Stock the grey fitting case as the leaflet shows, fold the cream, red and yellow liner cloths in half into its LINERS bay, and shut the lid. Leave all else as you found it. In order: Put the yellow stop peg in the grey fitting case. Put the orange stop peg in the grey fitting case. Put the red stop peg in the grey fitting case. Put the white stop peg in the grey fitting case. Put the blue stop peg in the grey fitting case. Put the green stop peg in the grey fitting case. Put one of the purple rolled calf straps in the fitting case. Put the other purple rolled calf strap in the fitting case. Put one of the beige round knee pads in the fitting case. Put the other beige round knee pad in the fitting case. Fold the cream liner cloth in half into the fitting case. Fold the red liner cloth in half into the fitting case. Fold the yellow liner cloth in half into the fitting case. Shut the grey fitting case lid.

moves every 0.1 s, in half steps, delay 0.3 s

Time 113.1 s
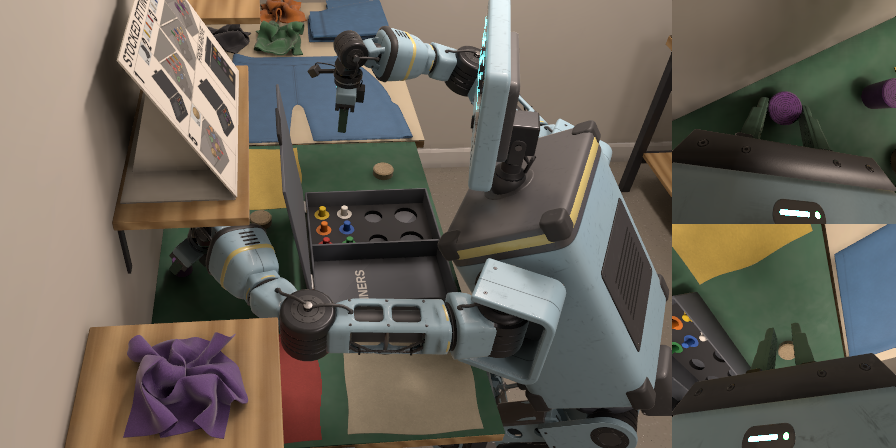C542 R510748613495600500504500600022e587712627 L421775517454584529554500584043e492732440

L500500500500500500495
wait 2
L509484489
L519470479
L518470469
L516480463500502500500
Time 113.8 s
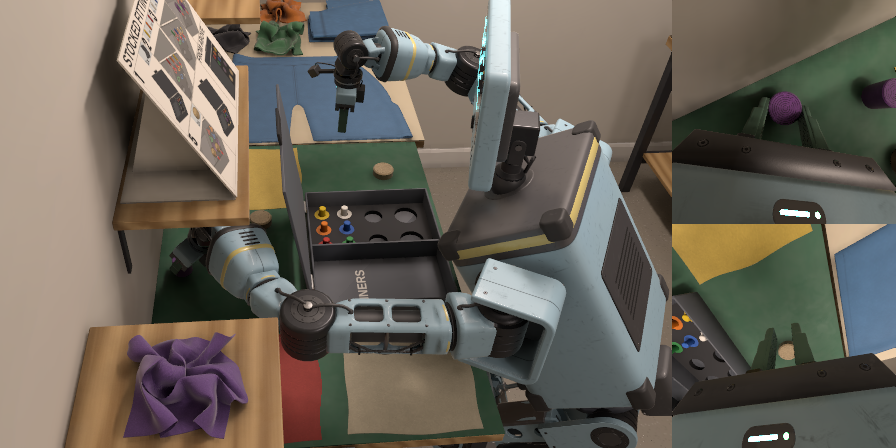C542 R510748614495600500504500600022e587712627 L421775517455584529554500584041e492732440

L514486452500504500500
L512488440500504500500
L516492432500504500500
L519494426e521494428
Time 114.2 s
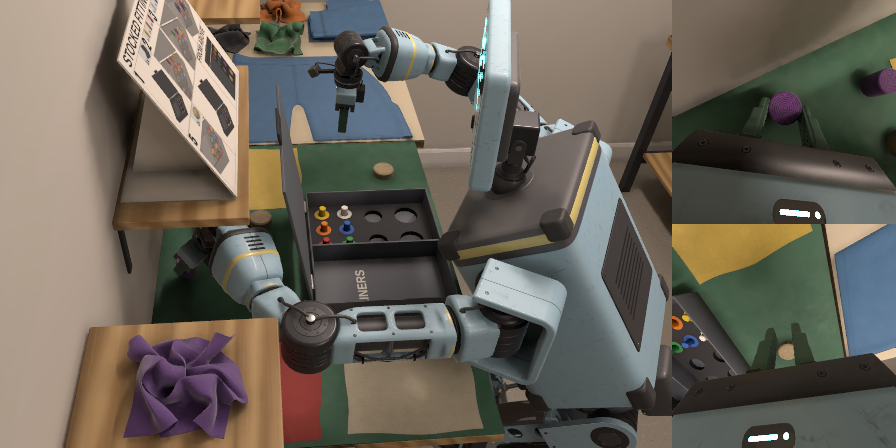C542 R510748614495600500504500600022e587712627 L425769509454584530554500584041e493730431

L524496423500502500500
L526496419500504500500
L530496415
L536496415499502498500
